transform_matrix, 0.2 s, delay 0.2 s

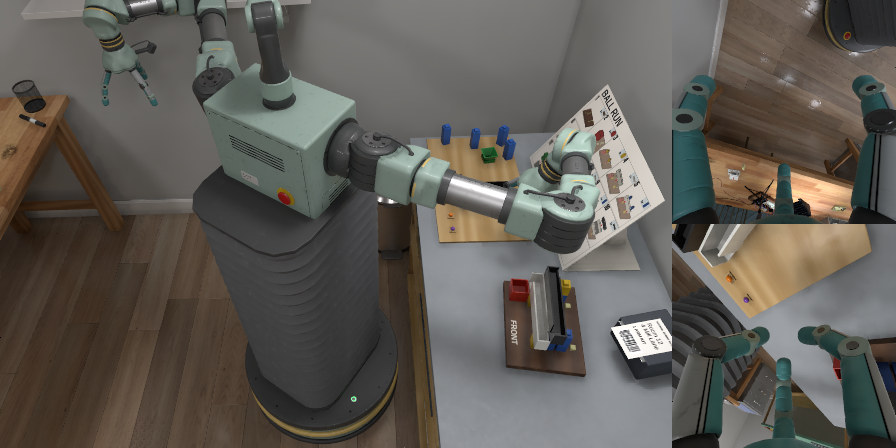R 313 -440 138, -21 35 -91, -52 -83 -20, 36, tips 0 -26 146, 22 13 146, -23 13 147. L 49 607 280, 0 0 -100, 0 -100 0, 142, tips 0 82 147, 71 -41 147, -71 -41 147. Base. Camera -608 -653 1170, 49 42 -77, 58 -81 -7
right matrix: 0.831 -0.516 -0.208 0.313 -0.431 -0.833 0.346 -0.440 -0.352 -0.198 -0.915 0.138; gripper: 0.036; thumb: 0.000 -0.026 0.146; index: 0.022 0.013 0.146; middle: -0.023 0.013 0.147
left matrix: 1.000 -0.001 -0.003 0.049 -0.001 -1.000 -0.001 0.607 -0.003 0.001 -1.000 0.280; gripper: 0.142; thumb: 0.000 0.082 0.147; index: 0.071 -0.041 0.147; middle: -0.071 -0.041 0.147
base: 0.000 0.000 0.000

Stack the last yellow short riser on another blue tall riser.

right matrix: 0.847 -0.479 -0.232 0.365 -0.385 -0.853 0.353 -0.339 -0.367 -0.209 -0.906 0.119; thumb: 0.000 -0.027 0.146
left matrix: 1.000 -0.001 -0.002 0.049 -0.001 -1.000 -0.001 0.607 -0.002 0.001 -1.000 0.280
